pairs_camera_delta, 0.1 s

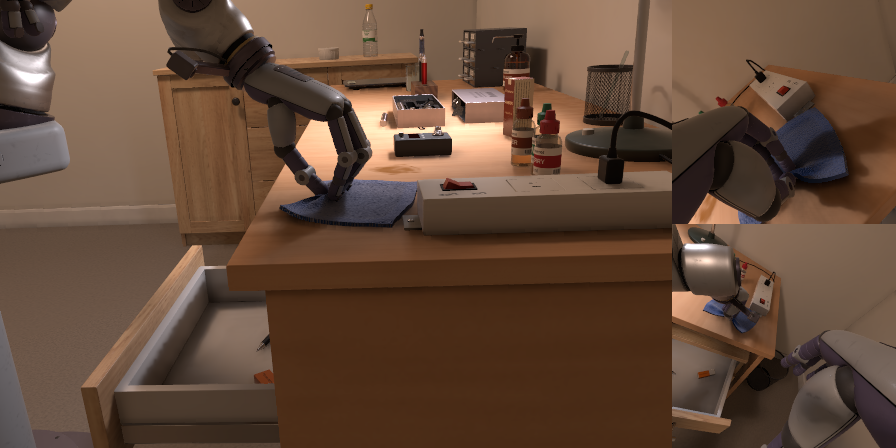R -338 -185 540, 5 95 32, 93 7 -36, 106, tips 16 -12 136, 28 115 137, 5 116 138, -18 116 134. L -15 -40 666, 17 94 28, -95 8 31, 0, tips 18 -50 131, 24 -66 136, 6 -66 135, -13 -70 134. Camera 942, -5 -95 -32

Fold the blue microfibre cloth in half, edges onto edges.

L: position x=+3 y=+1 z=-1 rotation rx=-0.4 ry=+0.4 rz=-1.2 grip=-1 thumb thumb_x=+1 thumb_y=-12 thumb_z=-5 index index_x=-1 index_y=+14 index_z=-4 middle middle_x=+0 middle_y=+5 middle_z=-1 ring ring_x=+0 ring_y=+3 ring_z=+0
